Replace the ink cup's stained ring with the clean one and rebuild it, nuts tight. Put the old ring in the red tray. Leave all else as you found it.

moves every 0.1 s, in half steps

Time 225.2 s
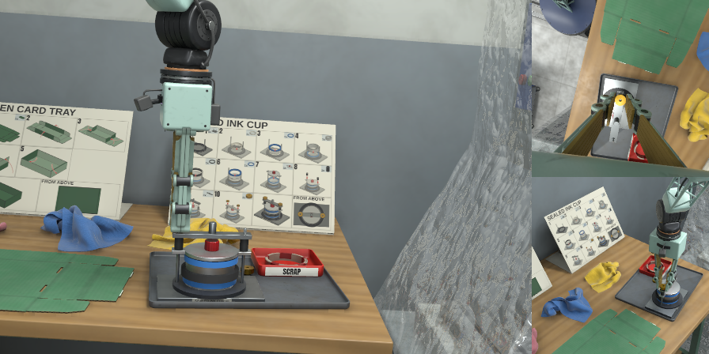C511 R466576548500600500489500599025e416406483

R500500500500580500500
R500500500500578500500
R500500500502578500500
R500500500502578500500
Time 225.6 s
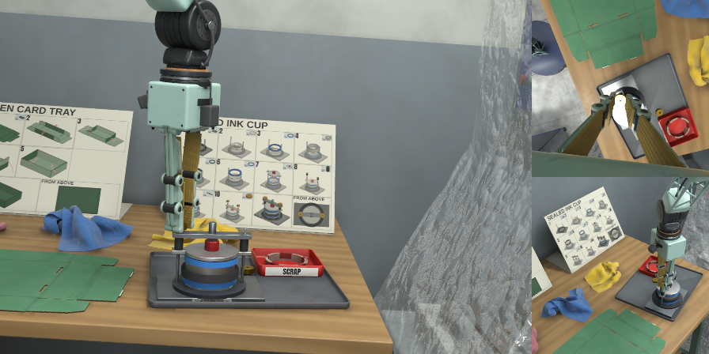C511 R466576548500600500548500588025e416406483

R500500500502578500500
R500500500500580500500
R500500500500578500500
R500500500500578500500
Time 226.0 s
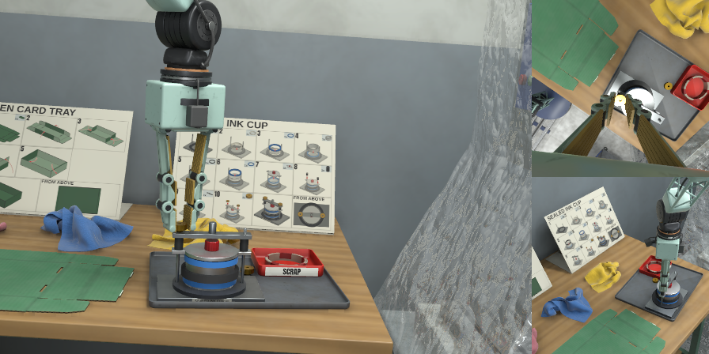C511 R466576548500600500586500551025e416406483

R500500500502580500500
R500500500502578500500
R500500500500578500500
R500500500500578500510
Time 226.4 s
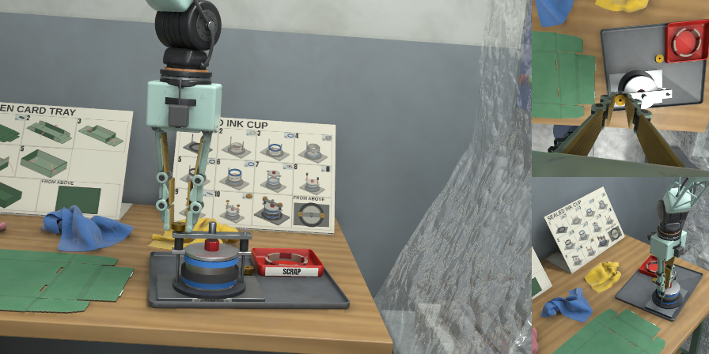C511 R466576548500600500599500485025e416406483

R500500500500558500500
R500500500500528500500
hold
hold
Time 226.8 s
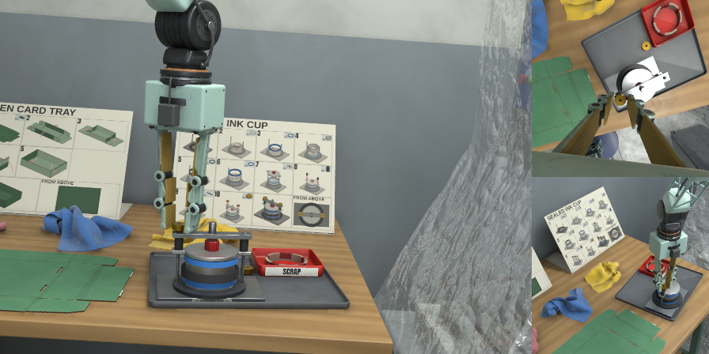C511 R466576548500600500591500458035e416406483

hold
R500500500500500500500
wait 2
R500500500500466500500
R500500500500432500500
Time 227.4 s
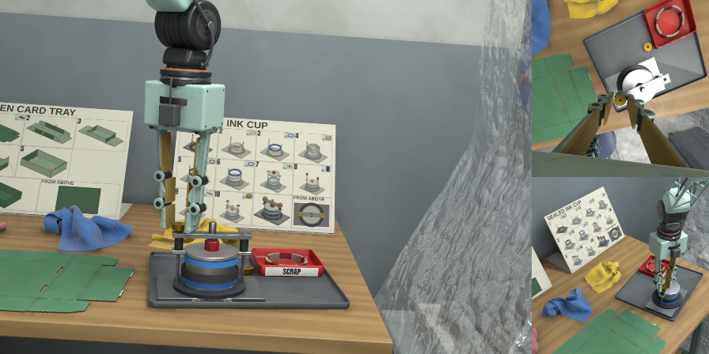C511 R466576548500600500595500468035e416406483

R500500500500422500500
R500500500500422500500
R500500500500420500500
R500500500500420500500
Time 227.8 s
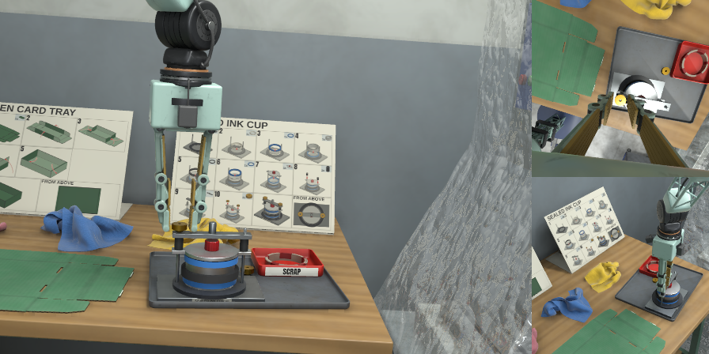C511 R466576548500600500596500529035e416406483

R500500500500422500500
R500500500498422498500
R500500500498422498500
R498500500500422500500
